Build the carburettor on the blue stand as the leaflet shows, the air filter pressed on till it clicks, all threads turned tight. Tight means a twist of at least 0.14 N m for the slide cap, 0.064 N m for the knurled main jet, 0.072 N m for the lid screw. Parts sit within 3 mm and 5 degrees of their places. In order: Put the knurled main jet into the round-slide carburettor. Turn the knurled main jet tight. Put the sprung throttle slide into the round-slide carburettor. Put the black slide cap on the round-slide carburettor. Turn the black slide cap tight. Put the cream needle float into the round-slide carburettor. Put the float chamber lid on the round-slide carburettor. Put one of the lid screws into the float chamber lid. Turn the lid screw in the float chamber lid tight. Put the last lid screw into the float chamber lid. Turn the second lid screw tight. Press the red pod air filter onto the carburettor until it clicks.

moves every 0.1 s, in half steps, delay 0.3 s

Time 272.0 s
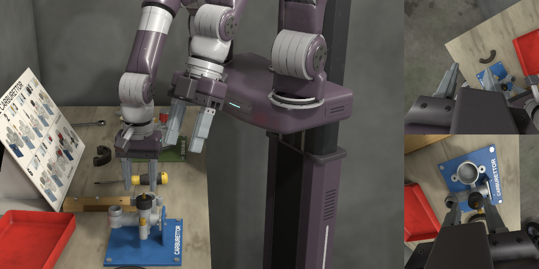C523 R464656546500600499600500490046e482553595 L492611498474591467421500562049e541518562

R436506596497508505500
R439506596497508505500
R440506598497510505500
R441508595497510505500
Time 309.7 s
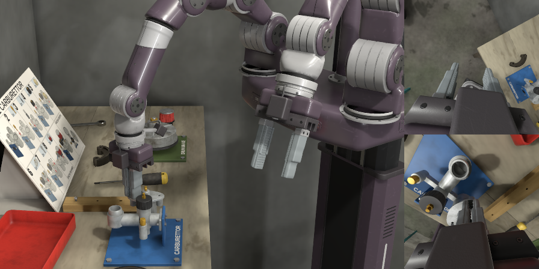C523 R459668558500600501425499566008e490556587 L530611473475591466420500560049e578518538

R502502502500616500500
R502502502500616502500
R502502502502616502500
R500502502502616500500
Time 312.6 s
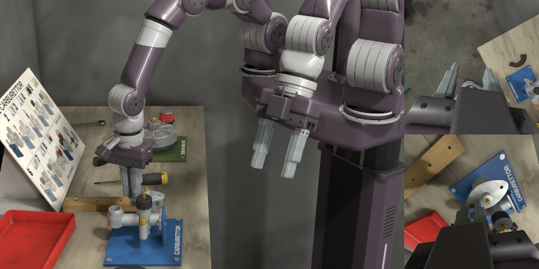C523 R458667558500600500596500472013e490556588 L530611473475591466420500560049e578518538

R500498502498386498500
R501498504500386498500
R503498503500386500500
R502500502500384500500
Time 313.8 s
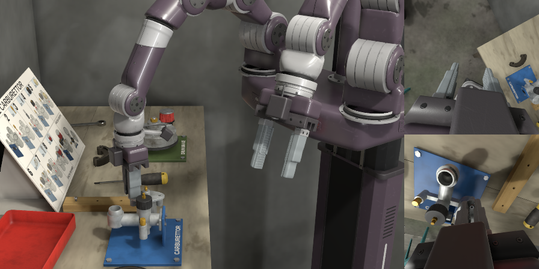C523 R458668558500600501449499586013e490556588 L530611473475591466420500560049e578518538

R502498502500384498500
R500500502498386498500
R500498502498384500500
R501498504498384500500
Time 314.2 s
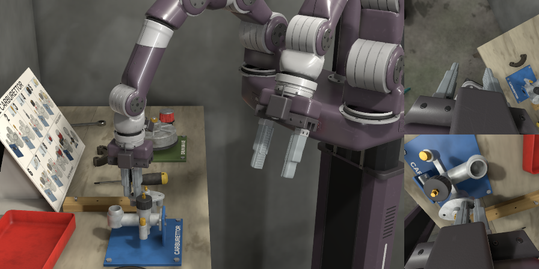C523 R458668558500600501400500508013e490556587 L530611473475591466420500560049e578518538

R502498502500384500500
R502500502500386498500
R502500502500384498500
R500500502498384498500
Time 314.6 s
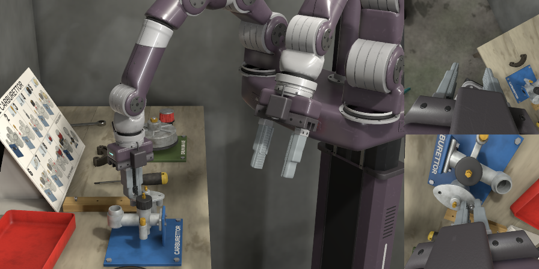C523 R458668558500600500427500431013e490556588 L530611473475591466420500560049e578518538

R500500502498384500500
R501500504498392500487
R503500503500432500500
R500500502500474500500
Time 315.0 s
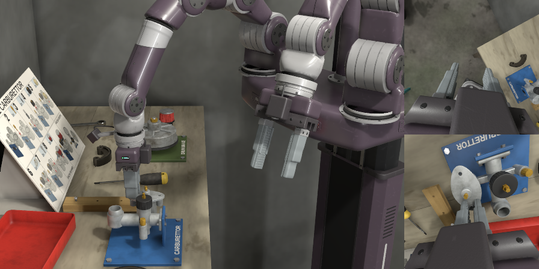C523 R459668558500600500502500400013e490556588 L530611473475591466420500560049e578518538

hold
R500500502500508500500
R500500502500548500500
R500500502500590500500
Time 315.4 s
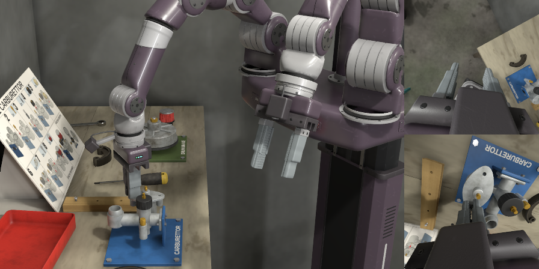C523 R459668558500600500551500414008e490556588 L530611473475591466420500560049e578518538

R500500502500610500500
R500500502500614502500
R500500502500616502500
R500500502500616502500
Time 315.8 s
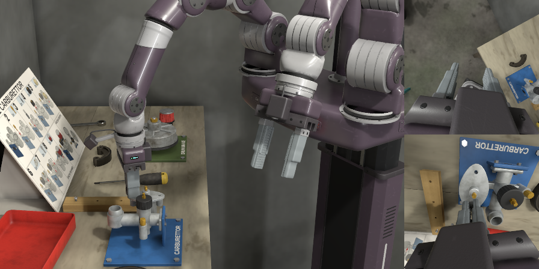C523 R459668558500600500521500402008e490556588 L530611473475591466420500560049e578518538

R500500502500614500500
R500500502500614500500
R500500502502616502500
R500500502502616502500
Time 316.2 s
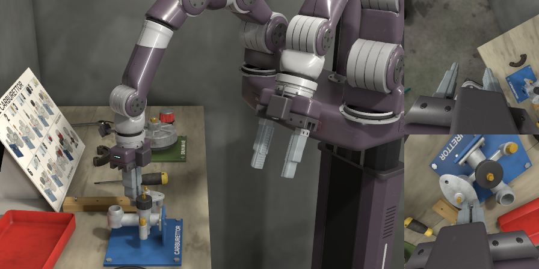C523 R459668558500600500441500419008e490556588 L530611473475591466420500560049e578518538

R500500502500616502500
R500500502500614500500
R500500502500616500500
R500498502500616502500
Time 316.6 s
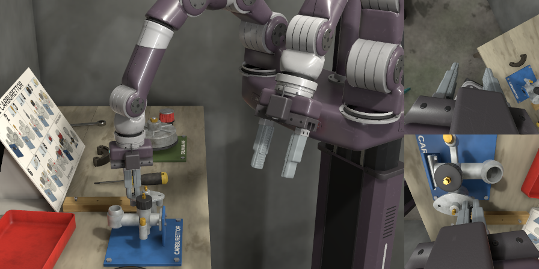C523 R459668558499600501401500490008e490556587 L530611473475591466420500560049e578518538

R500498502500614502500
R500498502500614502500
R500498502500614502500
R500498502500616502500
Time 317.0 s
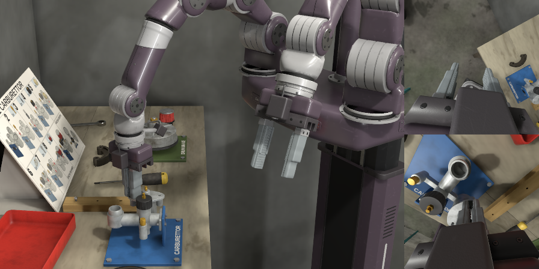C523 R459668558500600501426499567008e490557587 L530611473475591466420500560049e578518538

R500498502500614502500
R500498502500614502500
R500498502500614502500
R500498502500614500500
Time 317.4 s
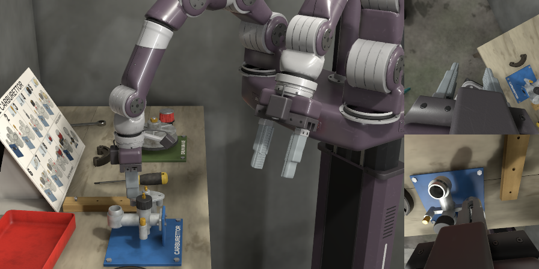C523 R459668558500600501500499600008e490557587 L530611473475591466420500560049e578518538

R500498502500616500500
R500498502500616502500
R500498502502614502500
R500498502502614502500
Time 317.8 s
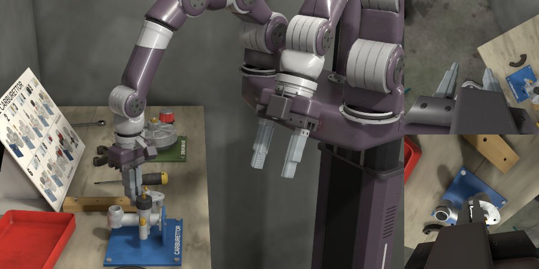C523 R459668558501600501573499568008e490557588 L530611473475591466420500560049e578518538

R500498502500616502500
R500498502500608502500
R500498502500570500500
hold
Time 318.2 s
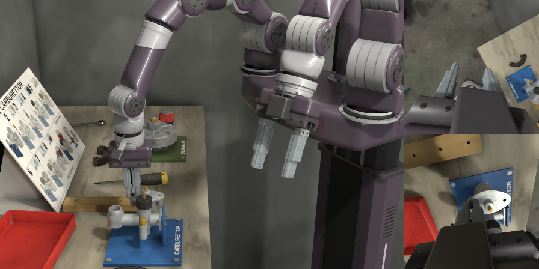C523 R459668558501600501600499491008e490557588 L530611473475591466420500560049e578518538

R500498502500504500500
hold
hold
R500498502500500500510
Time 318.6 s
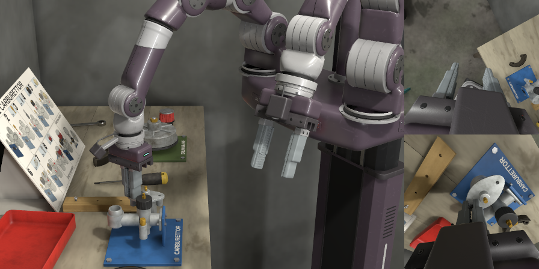C523 R459668558501600500582499443008e490557588 L530611473475591466420500560049e578518538

R500498502500500500505
hold
hold
R502498502500492500500
R502498502500454500500
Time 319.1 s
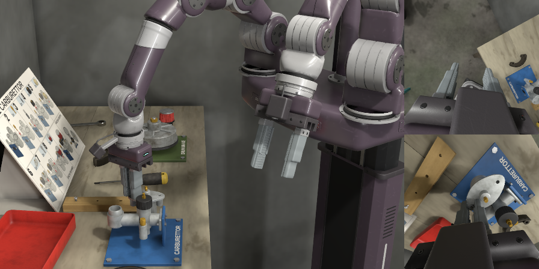C523 R458668558501600500582499442013e490557588 L530611473475591466420500560049e578518538

R502496502500412500500
R500496502498390500500
R500498502498386498500
R501498504500384498500
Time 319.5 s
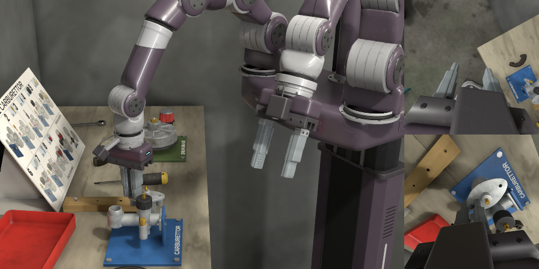C523 R459668558501600501593500462013e490557588 L530611473475591466420500560049e578518538

R500498502500386498500
R502498502500386498500
R502500502498384498500
R500500502498384498500
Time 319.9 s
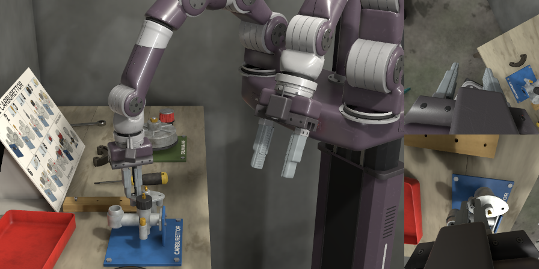C523 R459668558501600501590499543013e490557588 L530611473475591466420500560049e578518538

R500498502500384500500
R500498502500386500500
R502498502500384498500
R500498502500386498500
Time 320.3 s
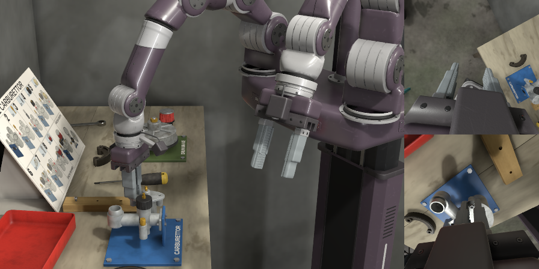C523 R459668558501600501529499596013e490557588 L530611473475591466420500560049e578518538

R500498502498384498500
R500498502498386498500
R503500503500384500500
R500498502500384500500
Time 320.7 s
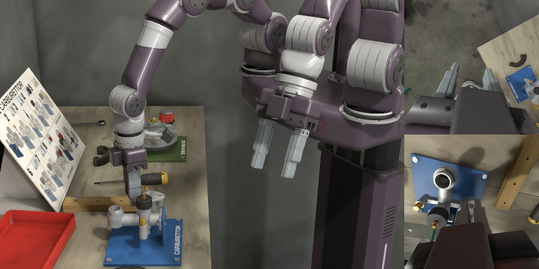C523 R458668558500600501448499586013e490557587 L530611473475591466420500560049e578518538

R500498502500384498500
R500498502500386498500
R502500502498384500500
R502498502498386500500
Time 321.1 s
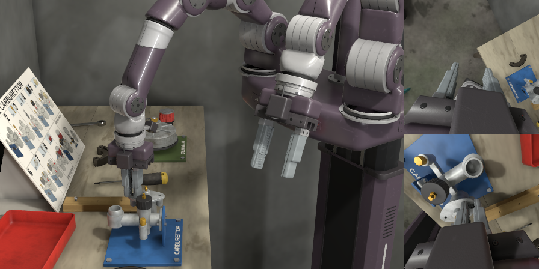C523 R458668558500600501402500519013e491556588 L530611473475591466420500560049e578518538

R500498502500386498500
R500498502500384498500
R500500502498384498500
R502500502498386500500
